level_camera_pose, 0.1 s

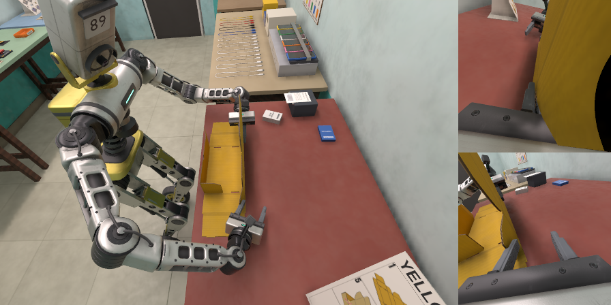R 37 696 330, 34 34 87, 93 -1 -36, 65. L 14 676 628, 0 48 -88, -100 5 3, 3. Base. Camera 731, -5 77 64, 100 7 0
R509674333534534587593499464065 L503669407500548412400505503003 B500500500

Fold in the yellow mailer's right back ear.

R503674338524534591597499474065 L503669407500548412400505503000
